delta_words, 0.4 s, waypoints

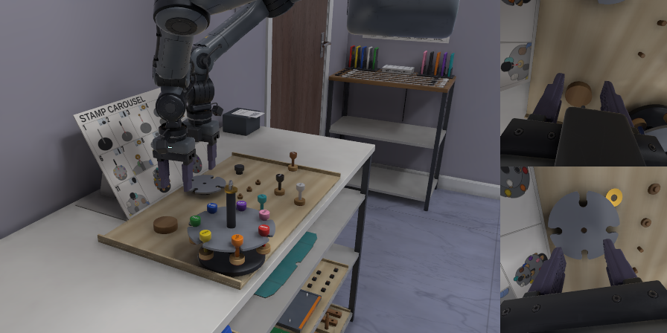R -135 501 1242, 0 100 0, 94 0 -33, 54. L -186 501 1100, 0 100 0, 94 0 -33, 53. Base. Camera 1420, 0 38 92, 100 0 0

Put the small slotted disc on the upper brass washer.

R near 1 tipaway 0 L near 1 tipaway 0 B499423500
